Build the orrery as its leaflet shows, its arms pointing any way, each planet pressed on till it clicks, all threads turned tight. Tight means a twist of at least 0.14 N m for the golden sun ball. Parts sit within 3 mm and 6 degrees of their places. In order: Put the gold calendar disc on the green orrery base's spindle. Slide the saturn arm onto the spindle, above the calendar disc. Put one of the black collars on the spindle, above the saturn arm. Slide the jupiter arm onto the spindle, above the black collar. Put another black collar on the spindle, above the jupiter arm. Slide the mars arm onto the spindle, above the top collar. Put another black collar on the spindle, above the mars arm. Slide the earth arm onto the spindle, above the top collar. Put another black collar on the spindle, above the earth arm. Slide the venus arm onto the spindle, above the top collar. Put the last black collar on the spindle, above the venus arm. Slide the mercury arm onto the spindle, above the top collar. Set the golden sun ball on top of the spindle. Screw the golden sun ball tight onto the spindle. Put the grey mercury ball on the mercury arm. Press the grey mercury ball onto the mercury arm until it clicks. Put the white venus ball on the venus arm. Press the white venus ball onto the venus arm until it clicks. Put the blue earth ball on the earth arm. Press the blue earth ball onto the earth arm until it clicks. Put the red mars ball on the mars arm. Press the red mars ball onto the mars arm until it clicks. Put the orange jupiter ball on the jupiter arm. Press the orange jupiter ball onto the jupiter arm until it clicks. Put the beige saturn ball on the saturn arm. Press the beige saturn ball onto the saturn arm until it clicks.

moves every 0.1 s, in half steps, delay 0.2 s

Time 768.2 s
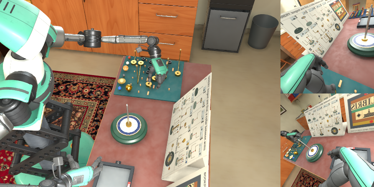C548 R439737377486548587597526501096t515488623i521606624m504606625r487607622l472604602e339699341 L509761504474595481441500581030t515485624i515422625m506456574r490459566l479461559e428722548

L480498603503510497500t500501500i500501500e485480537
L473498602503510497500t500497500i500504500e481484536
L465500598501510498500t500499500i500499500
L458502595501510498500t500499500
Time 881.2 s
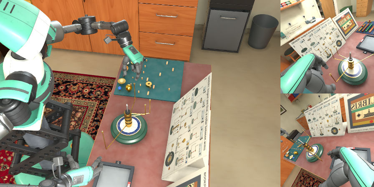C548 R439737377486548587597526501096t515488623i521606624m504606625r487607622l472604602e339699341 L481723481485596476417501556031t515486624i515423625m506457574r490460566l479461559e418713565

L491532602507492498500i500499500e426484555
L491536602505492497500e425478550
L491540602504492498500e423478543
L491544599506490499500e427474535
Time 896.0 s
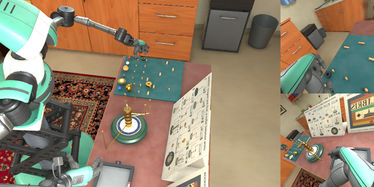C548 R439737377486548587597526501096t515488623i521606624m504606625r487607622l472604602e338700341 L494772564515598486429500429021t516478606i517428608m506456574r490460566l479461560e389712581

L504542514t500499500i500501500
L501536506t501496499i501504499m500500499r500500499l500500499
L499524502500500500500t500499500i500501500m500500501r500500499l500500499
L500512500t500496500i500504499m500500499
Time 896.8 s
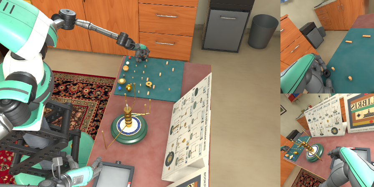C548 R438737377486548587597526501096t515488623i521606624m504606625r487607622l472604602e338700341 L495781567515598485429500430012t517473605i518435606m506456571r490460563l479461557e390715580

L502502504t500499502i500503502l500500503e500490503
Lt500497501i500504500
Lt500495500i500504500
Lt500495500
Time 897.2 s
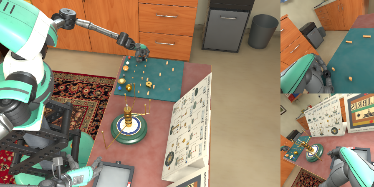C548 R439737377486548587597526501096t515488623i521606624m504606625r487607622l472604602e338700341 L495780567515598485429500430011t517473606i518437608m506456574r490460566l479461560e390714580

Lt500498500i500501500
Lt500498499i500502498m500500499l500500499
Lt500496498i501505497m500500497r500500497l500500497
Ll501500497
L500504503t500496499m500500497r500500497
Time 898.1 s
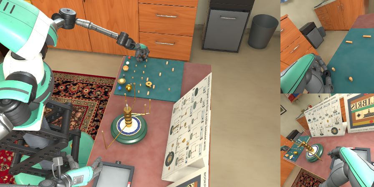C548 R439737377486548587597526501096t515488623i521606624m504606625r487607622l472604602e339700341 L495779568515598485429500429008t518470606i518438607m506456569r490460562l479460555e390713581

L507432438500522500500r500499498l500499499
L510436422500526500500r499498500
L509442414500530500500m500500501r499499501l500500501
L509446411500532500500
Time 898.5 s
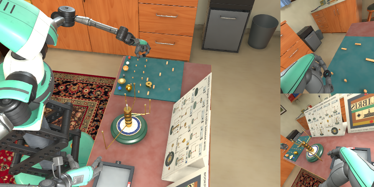C548 R439737377486548587597526501096t515488623i521606624m504606625r487607622l472604602e338700341 L496766559513598484422500438008t518470606i518437608m507456566r490459559l479460553e391711581

L506448409499532502500
L504448407499532502500e533498488
L502450406500532500500e537496487
L501454408500532500500
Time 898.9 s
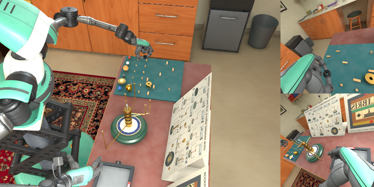C548 R439737377486548587597526501096t515488623i521606624m504606625r487607622l472604602e339700341 L498754539509598481409500458008t518470606i518437608m506456567r490459560l478460554e397711579

L498456405500534500500
L497456404500534500500
L495460402500534500500
L492464403499534502500
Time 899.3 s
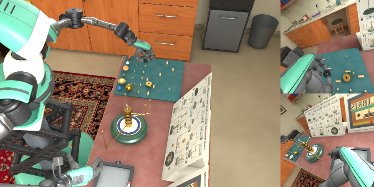C548 R439737377486548587597526501096t515488623i521606624m504606625r487607622l472604602e338700341 L498743519504598480402500481008t518470606i518437608m506456567r490459560l478460554e406712574

L491466401500536500500
L488468399500536500500e548494464
L485474399500536500500
L482476399500536500500
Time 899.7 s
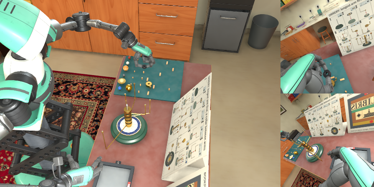C548 R439737377486548587597526501096t515488623i521606624m504606625r487607622l472604602e338700341 L496735497498598480400500507008t518470606i518437608m506456567r490459560l478460554e416712567

L479482400499536502500
L476482400497536500500
L473488400498536499500
L471490401500536500500
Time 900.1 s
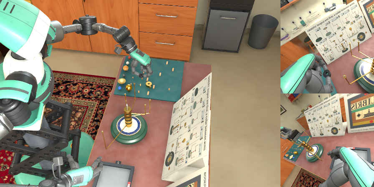C548 R439737377486548587597526501096t515488623i521606624m504606625r487607622l472604602e339699341 L492730476493598481406499534008t518470606i518437608m506456567r490459560l478460554e426713557

L469496402500536500500e537492445
L467504405500534500500
L467512421498524499500
L469520443498512499500
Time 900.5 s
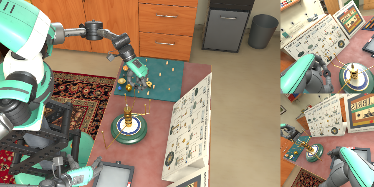C548 R439737377486548587597526501096t515488623i521606624m504606625r487607622l472604602e339700341 L486728454488598484418499558008t518470606i518437608m506456567r490459560l478460554e434712545

L477520468
L489510488
hold
L499502502500502500500
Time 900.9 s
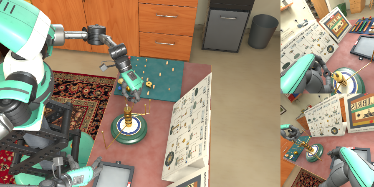C548 R439737377486548587597526501096t515488623i521606624m504606625r487607622l472604602e339700341 L480731444487598484423500564008t518470606i518437608m506456567r490459560l478460554e436714540

hold
hold
L492504491
L484506482
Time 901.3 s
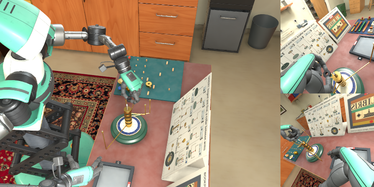C548 R439737377486548587597526501096t515488623i521606624m504606625r487607622l472604602e339700341 L480731444487598484424500565008t518470606i518437608m506456567r490459560l478460554e436714540

L484508482
L490510490
L495512496
L500510500
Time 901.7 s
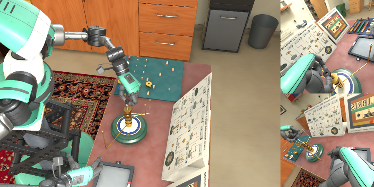C548 R439737377486548587597526501096t515488623i521606624m504606625r487607622l472604602e339700341 L477732441487598484424500565008t518470606i518437608m506456567r490459560l478460554e436715539

L500510500
L500510500
hold
hold
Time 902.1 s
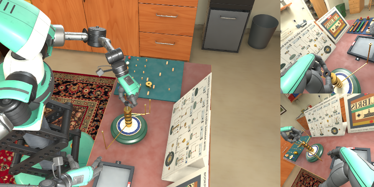C548 R439737377486548587597526501096t515488623i521606624m504606625r487607622l472604602e339700341 L477734440487598484424500565008t518470606i518437608m506456567r490459560l478460554e436715539

hold
L500522500
L500542500
L500544500
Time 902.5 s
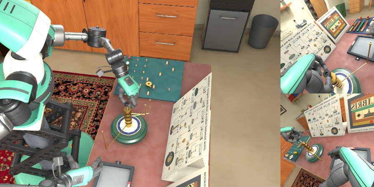C548 R439737377486548587597526501096t515488623i521606624m504606625r487607622l472604602e339700341 L477736440487598484424500565008t518470606i518437608m506456567r490459560l478460554e436716539

L499532502i500502499m500500501
L499516502t500499500i500501500m500500501
L500504500t500501500i500499500m500500499
Lt500502500i500499500m500500499
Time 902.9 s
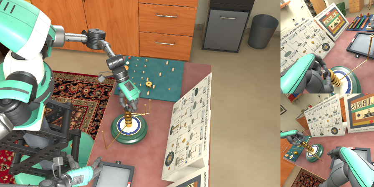C548 R439737377486548587597526501096t515488623i521606624m504606625r487607622l472604602e339700341 L477742440487598484424500565008t518470606i518437608m506456568r490459560l478460554e434719540

Lt500503501i500498500
L500498500t500503500i500498500
L500494500t499506501i499494500m500500501r500500501l500500501
L500486500t499504500m500500504r500500502l500500502
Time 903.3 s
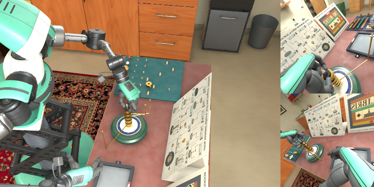C548 R439737377486548587597526501096t515488623i521606624m504606625r487607622l472604602e339700341 L477742440486598484424500565012t518473607i518435608m506456567r490459560l478460554e434719539

L500480500t499502500i499497500m500500505
L500486500m500500505r500500502l500500502
Lr500500502
Lm500500502r500500502l500500502
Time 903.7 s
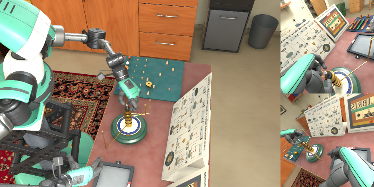C548 R439737377486548587597526501096t515488623i521606624m504606625r487607622l472604602e339700341 L477739440487598484424500565018t517476607i517430608m506456572r490459562l478460556e435718539

Lr500500502
Lr500500502
Lt501502504i499496506
Lt501511513i498485514r500501501l501501501
L499502502t500524517i498472516m500500501r500501501
Lt499531512i500470509
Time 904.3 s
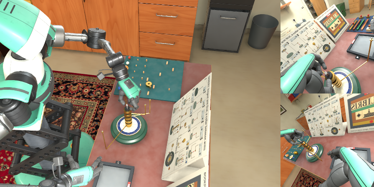C548 R439737377486548587597526501096t515488623i521606624m504606625r487607622l472604602e339700341 L477739440487598484424500565020t517477609i516428612m506456574r490459565l478460558e435718539

Lt499524504
Lt499512499i501492498
Lt499505499
hold
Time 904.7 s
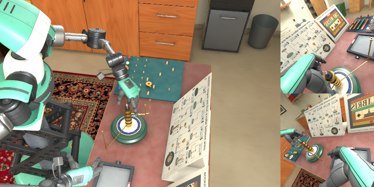C548 R439737377486548587597526501096t515488623i521606624m504606625r487607622l472604602e339700341 L477739441487598484424500565068t517509624i516395624m506456575r490460566l479461559e435718539

L500500500t499496501i499501500
L500484500t499487501i499506500
L500462500t500485501i500511500e510474498
L502444504500498500500t500488500e511466499
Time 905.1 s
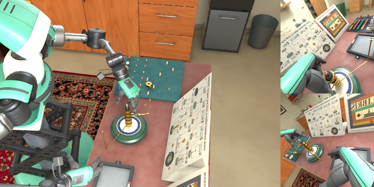C548 R439737377486548587597526501096t515488623i521606624m504606625r487607622l472604602e339700341 L477738441486598484424500565066t515509624i515400626m506456575r490460566l479461559e435717539

L502434510499494502500t500489500i500510500e511464499
L507434526499486502500t500488500i500511500
L513440544496476502500t500498500i500502500
L517458558496470502500t500495500i500505500m500500498r500500499l500500499
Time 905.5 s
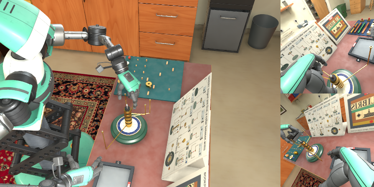C548 R439737377486548587597526501096t515488623i521606624m504606625r487607622l472604602e339699341 L478726442487598483422500562043t515493625i515413626m506456575r490460566l479461559e437710540

L517478564496466502500t500499500m499500500r500500501l500500501
L519492565496464502500t500497500r500500501
L522502565496466502500t500497500i500504500m500500501r500500501
L520510566496466502500t500498500r500500499l501500500
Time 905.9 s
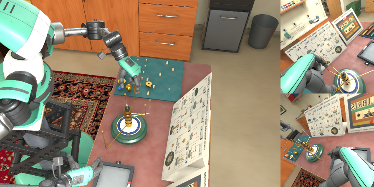C548 R439737377486548587597526501096t515488623i521606624m504606625r487607622l472604602e339699341 L481718454490597478410501543035t515487625i515419626m506456574r490460566l478461559e434709548

L519518565496464502500t500501500i500501500r500500499
L519526565496464502500t500499500i500502500
L519534565496466502500i500501500e471504538
L519540565496466502500
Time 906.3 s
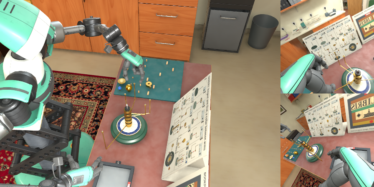C548 R439737377486548587597526501096t515488623i521606624m504606625r487607622l472604602e339699341 L486720468496596472402501517032t515486625i515422626m506456574r490460566l479461560e427711556

L517546564494464501500
L519552565496464499500
L519558565496466499500
L520564563496466499500
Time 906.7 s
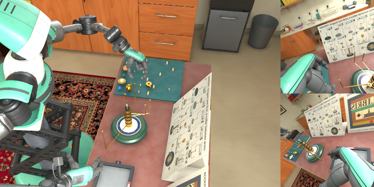C548 R439737377486548587597526501096t515488623i521606624m504606625r487607622l472604602e338700342 L490728482503595468400500491030t515485625i515423626m506456574r490460566l479461560e420714564

L519570565496464499500
L517576564496464499500
L517580561497466497500e470514514
L518582557497468497500
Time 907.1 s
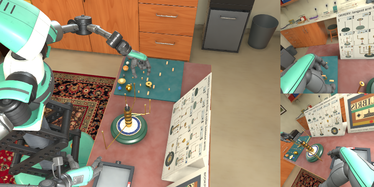C548 R439737377486548587597526501096t515488623i521606624m504606625r487607622l472604602e338700342 L494742496512594467406500466030t515485625i515423626m506456574r490460566l479461560e412718568

L518580554497470497500
L514570540498480499500
L511556525500490500500
L507534511
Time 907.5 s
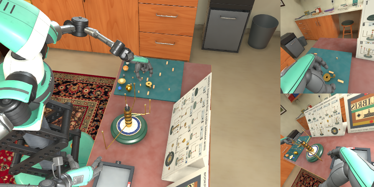C548 R439737377486548587597526501096t515488623i521606624m504606625r487607622l472604602e339700341 L498759508520593468416500446030t515485625i515423626m506456574r490460566l479461560e407722570

L502514504
hold
hold
L505520507
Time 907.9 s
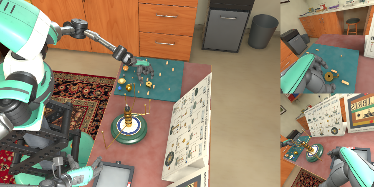C548 R439737377486548587597526501096t515488623i521606624m504606625r487607622l472604602e339700341 L500765510521593469418499443030t515485625i515423626m506456574r490460566l479461560e406723569

L510538513500498497500
L511546515
L510542510t500497500i500502500
L505536507t500496499i500505499m500500499e500502497
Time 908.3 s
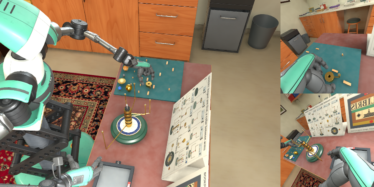C548 R439737377486548587597526501096t515488623i521606624m504606625r487607622l472604602e339700341 L501771512522593469418500443030t515485625i515423626m506456574r490460566l479461560e405725569

L500530503t500498500i500502500m500501500
L500518500m500501500
L500508500m500500501
L500508500
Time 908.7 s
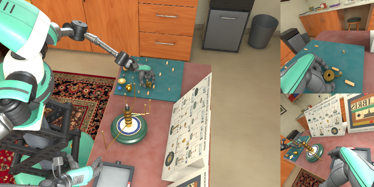C548 R439737377486548587597526501096t515488623i521606624m504606625r487607622l472604602e339699341 L502776513522592469418500443025t516481624i515425626m506457574r490460566l479461560e405726568

Lt499501500m500499500
Lt499498500i500504500
L500504500t499492500i500509500
L500502500t499489500i500513500
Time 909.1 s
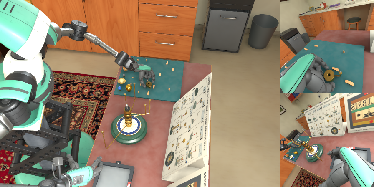C548 R439737377486548587597526501096t515488623i521606624m504606625r487607622l472604602e339699341 L502776513522592469418500443025t516481624i515425626m506456574r490460566l479461560e405726568

L502500501t499488500i500509500
Lt500497500i500503499
Lt500495498i501507497m500500499r500500499l500500499
Lt501489496i502513495m500500497r500500497l500500497
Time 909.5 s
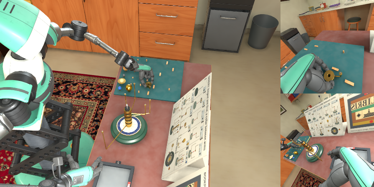C548 R439737377486548587597526501096t515488623i521606624m504606625r487607622l472604602e339699341 L502775513522592469418500443016t515476625i515433626m506456574r490460566l479461560e405726568

Lt501489497i502511497
L500502500498500499500t500493498i500505499m500500497r500500497l501500497
Lt500493499m500500497r500500497l501499498
L500498500i500505499m500500497l501499498
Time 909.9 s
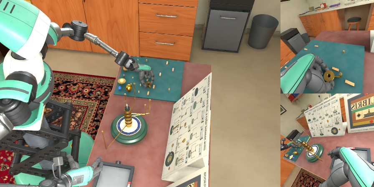C548 R439737377486548587597526501096t515488623i521606624m504606625r487607622l472604602e339699341 L502776513522592469418500443016t515476624i516434625m506456571r490460563l479461557e405726568

L500482500i501506499m500500497r500500497l500500498
L501460496500502500500m500500497l500500498
L502438481500510500500
L505424465500520500500i501508498m500500497r500499498l500499498
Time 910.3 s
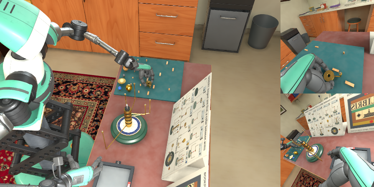C548 R439737377486548587597526501096t515488623i521606624m504606625r487607622l472604602e339699341 L502771513522592468418500443016t515476624i515433625m507456568r490460560l479460554e405725569

L508420450502528501500t501492498i501509497m500500497
L507426438502534501500t501490498i501511497r500499498e535474490
L505432437500536500500t502488497i502511497m500499498r500499498l500499499e536474488
L503436437500536500500t502486497i502512497
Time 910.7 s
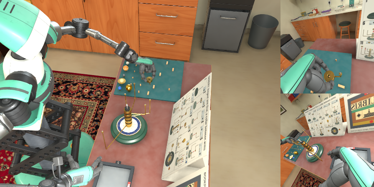C548 R439737377486548587597526501096t515488623i521606624m504606625r487607622l472604602e339699341 L503755503516592465409500460016t515476624i515434625m507456564r490459558l478459552e411720568

L500442438500538500500t502484496i502514496r500499499l500499499
L497444438500538500500t501485496r499498499
L493450440500536500500t501484496i502515496
L490454440500536500500
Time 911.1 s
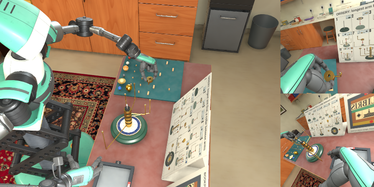C548 R439737377486548587597526501096t515488623i521606624m504606625r487607622l472604602e339700341 L503742489506593462401500486016t515475624i515434625m507455563r490458556l478458551e418717564

L488458439500536500500
L484462438500536500500
L480468439500536500500
L476472441500536500500
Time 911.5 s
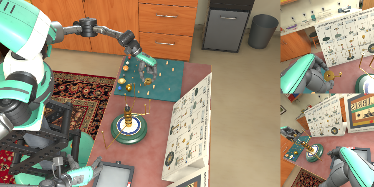C548 R439737377486548587597526501096t515488623i521606624m504606625r487607622l472604602e338700341 L500732476495593463401500513016t515475624i515434625m507455563r490457556l478458551e424714558

L475476443500536500500e524484474
L470482442500536500500
L467486442500536500500
L463492441500536500500
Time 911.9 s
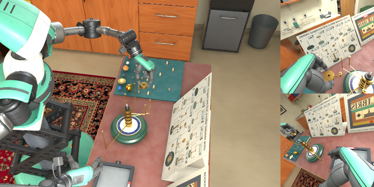C548 R439737377486548587597526501096t515488623i521606624m504606625r487607622l472604602e339699341 L495727463486593466408500539016t515475624i515434625m507455563r490457556l478458551e430712552

L460496441500534500500
L458502442500530500500
L460506448500520500500
L466506459500510500500
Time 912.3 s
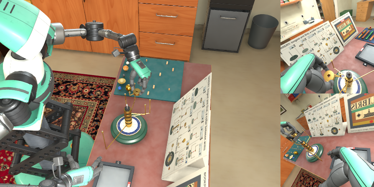C548 R439737377486548587597526501096t515488623i521606624m504606625r487607622l472604602e339699341 L486726451478593470421500561016t515475624i515434625m507455563r490457556l478458551e434713545

L479504478
L492504494
hold
hold
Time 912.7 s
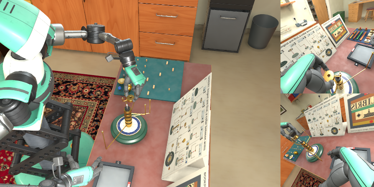C548 R439737377486548587597526501096t515488623i521606624m504606625r487607622l472604602e339699341 L481726445476593472424500564016t515475624i515434625m507455563r490457556l478458551e435713543

L490502487
L479504475
L479506475
L487508484
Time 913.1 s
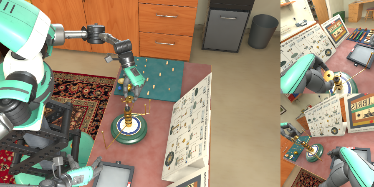C548 R439737377486548587597526501096t515488623i521606624m504606625r487607622l472604602e339699341 L479727442476593471424500565016t515475624i515434625m507455563r490457556l478458551e435714542

L492510494
L498510499
L500510500
L500510500
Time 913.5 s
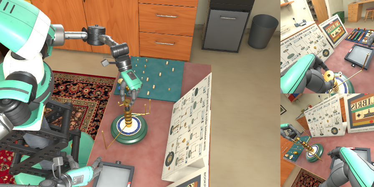C548 R439737377486548587597526501096t515488623i521606624m504606625r487607622l472604602e339699341 L478728440476593471423500564016t515475624i515434625m507455563r490457556l478458551e435715541

hold
hold
hold
L500516500
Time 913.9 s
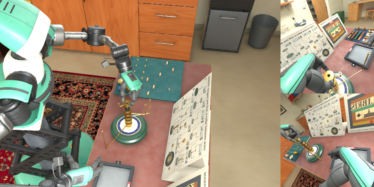C548 R439737377486548587597526501096t515488623i521606624m504606625r487607622l472604602e339699341 L478729440476593471424500564016t515475624i515434625m507455563r490457556l478458551e435715541

L500528500
L499530502e496504507
L500522503
L502512501
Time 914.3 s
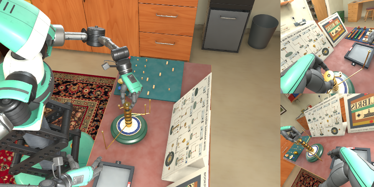C548 R439737377486548587597526501096t515488623i521606624m504606625r487607622l472604602e339700341 L478734440476593471424500564016t515475624i515434625m507455563r490457556l478458551e434717542

L500506500
hold
hold
Lt501486497i502511497
Lt500496500i501500501m500505508
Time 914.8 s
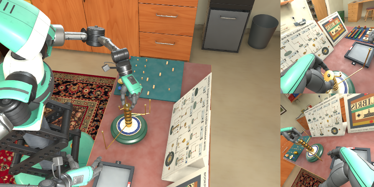C548 R439737377486548587597526501096t515488623i521606624m504606625r487607622l472604602e338700341 L478735440476593471423500564016t515475624i515434625m507455563r490457556l478458551e434717542

Lt500515503i502481503m498495538r500502502l501501501
Lt499529501i504469501m497462559r500501504l501502503
Lt500534498i507466498m498439551r501503507l501502506
Li506477496m498445525r500501508l501503505
Lt500512497i505489497m503468506r500501505l500501505
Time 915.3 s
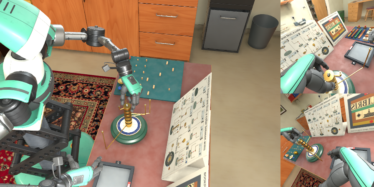C548 R439737377486548587597526501096t515488623i521606624m504606625r487607622l472604602e339700341 L478735440476593471423501564052t515494627i518411628m504443611r490458559l479460553e434717542

Lt500505499m502486500r500500503l500500503
Lm502494500l500500502
Lr500500501l500500501
hold
